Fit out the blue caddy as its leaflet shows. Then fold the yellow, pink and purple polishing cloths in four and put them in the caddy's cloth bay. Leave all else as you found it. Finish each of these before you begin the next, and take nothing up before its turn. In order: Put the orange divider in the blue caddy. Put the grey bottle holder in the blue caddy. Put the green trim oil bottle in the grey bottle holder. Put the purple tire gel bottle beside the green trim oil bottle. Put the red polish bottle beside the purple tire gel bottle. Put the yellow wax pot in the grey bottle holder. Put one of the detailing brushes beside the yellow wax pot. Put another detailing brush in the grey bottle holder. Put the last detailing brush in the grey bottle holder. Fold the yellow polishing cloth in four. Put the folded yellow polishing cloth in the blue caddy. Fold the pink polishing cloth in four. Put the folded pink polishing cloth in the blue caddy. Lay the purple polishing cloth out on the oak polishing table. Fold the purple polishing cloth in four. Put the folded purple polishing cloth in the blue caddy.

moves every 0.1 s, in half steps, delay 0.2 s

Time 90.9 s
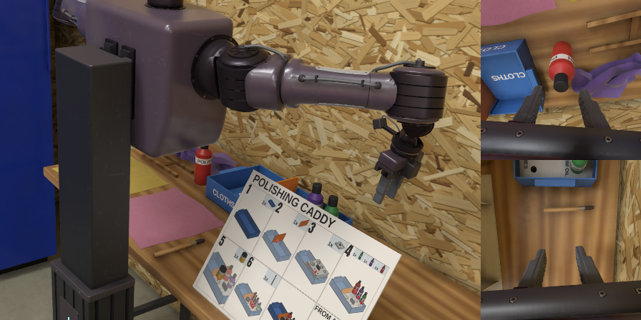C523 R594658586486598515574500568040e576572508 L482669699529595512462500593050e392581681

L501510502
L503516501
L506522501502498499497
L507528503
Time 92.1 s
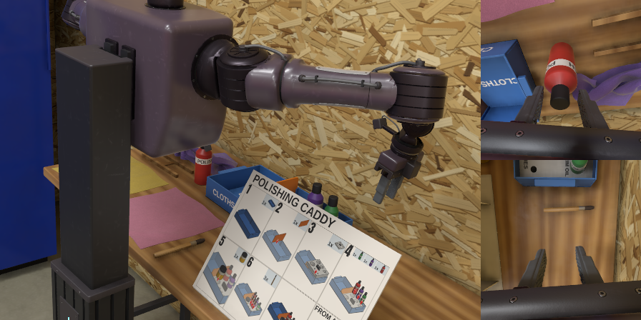C523 R594658586486598515574500568040e576572508 L485681701529595513461500592047e397584683

L498498497500500500460
L498498497500500500460
L497498499500500500460
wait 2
L499500498500500500461
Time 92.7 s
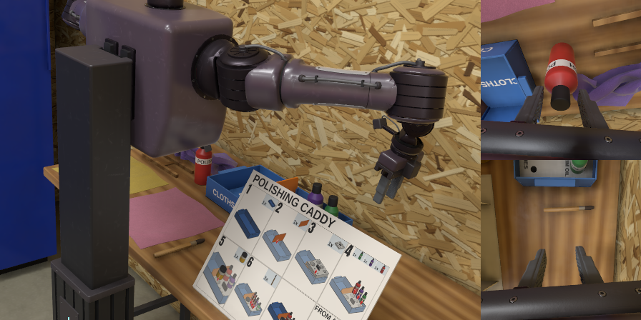C523 R594658585486598515574500568040e576572508 L485681701529595513461500592039e397584683

hold
hold
hold
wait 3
L499494498
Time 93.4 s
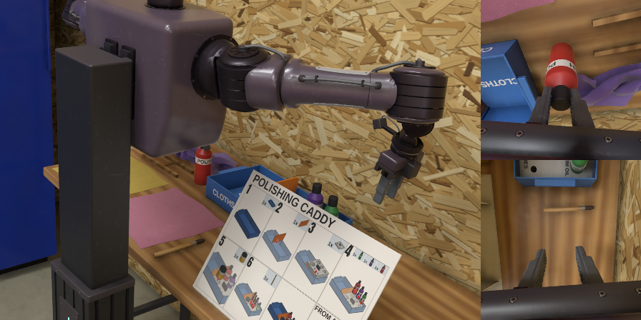C523 R594658585486598515574500568040e576572508 L485681701529595513461499592024e397584683

L499488498
L500478500
L502470499
L502456496
L505444497
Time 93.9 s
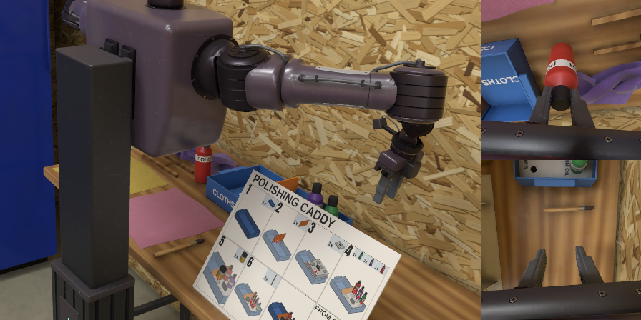C523 R594658586486598515573500568040e576572508 L485678701529595512461500592024e397583683

L508434497
L511430495
L519430489e514482510
L528434484500502500500
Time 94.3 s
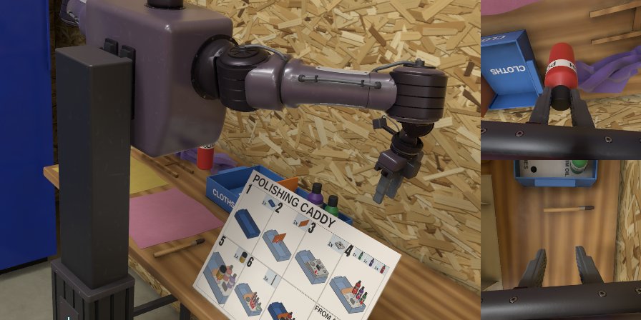C523 R594658586486598515574500568040e576572508 L487666701529595512461500592024e395582683

L538446477500504500500
L546460469499506498500
L555472460500506500500
L562484456502508499500
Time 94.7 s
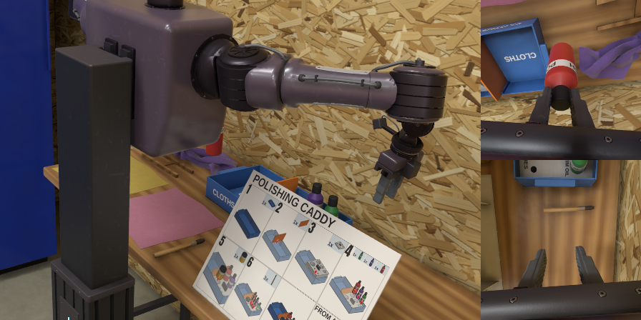C523 R594658586486598515574500568040e576572508 L494653697529595511463500593024e400578685

L567492452502508499500
L570494450499508498500e582494517
L571494447499510498500e584494513
L569494448500510500500e585494508
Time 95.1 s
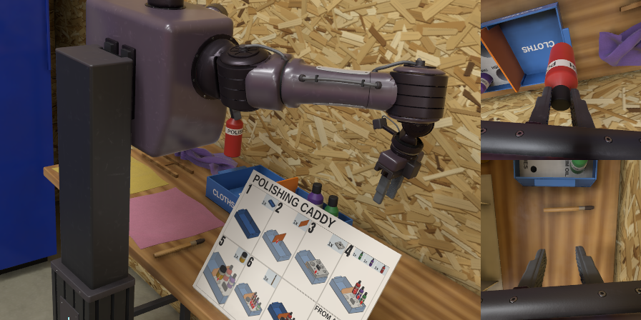C523 R594658586486598515574500568040e576572508 L510651686530595510469500595024e417577690

L566496448500510500500e584498503
L567494450502508499500e585498498
L567496450501508497500e586496492
L567496450499510498500
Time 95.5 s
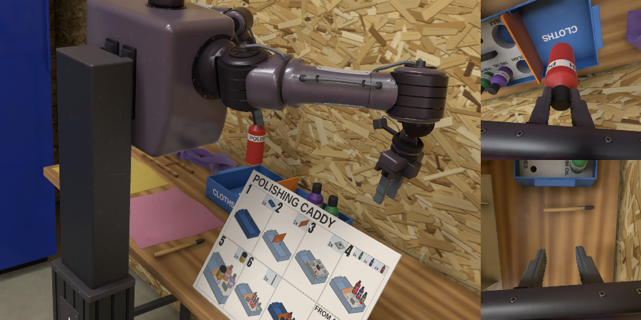C523 R594658585486598515574500568040e576572508 L526650674530595508476500597024e436576691

L566494451500510500500
L564494452500508500500
L557498456499506498500
L549502462499506498500
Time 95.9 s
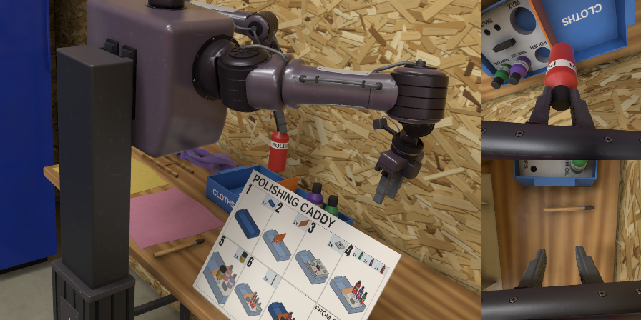C523 R594658585486598515574500568040e576572508 L542650663530595505483500599024e453576687

L539506471
L529510478502502499500
L517518486
L510526490
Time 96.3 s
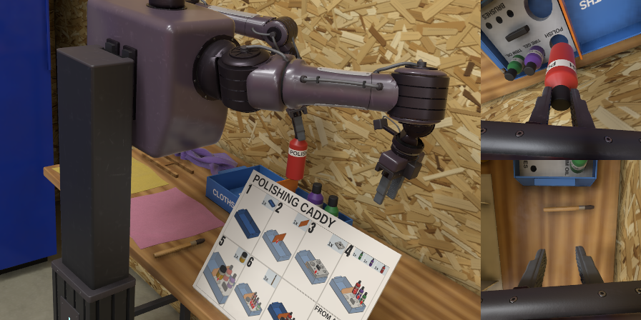C523 R594658585486598515574500568040e576572508 L552652657531595505486500599024e463577683

L504532495e513510494
L498534497
L497536499
L497538499
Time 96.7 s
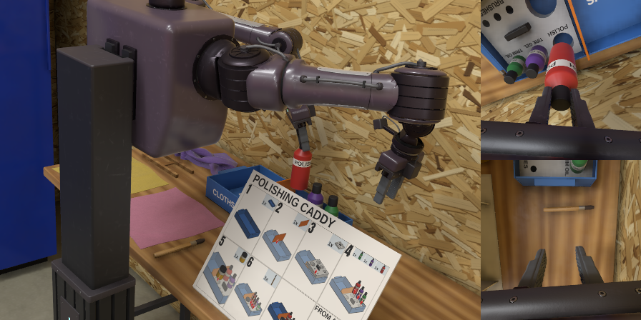C523 R594658585486598515573500568040e576572508 L554659655531595505486500599024e466580682

L496534501
L496526498
L494518499
L497512499
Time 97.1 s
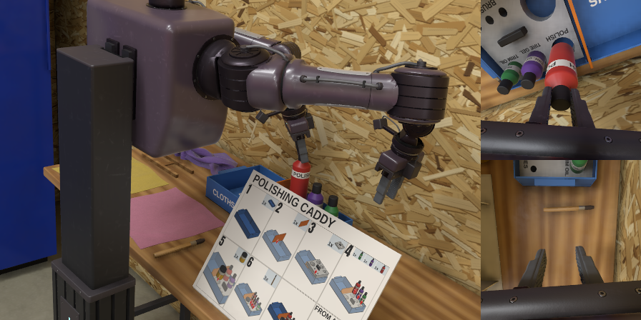C523 R594658585486598515573500568040e576572508 L554668655531595505486500599024e466584681

hold
hold
hold
hold
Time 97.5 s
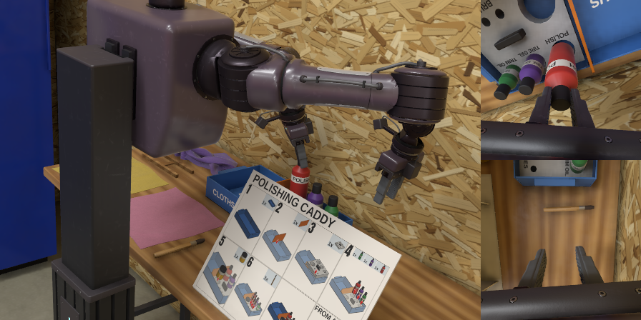C523 R594658585486598515574500568040e576572508 L554669655531595505486500599024e467585681

L496496501
L494496502
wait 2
L496498501
hold
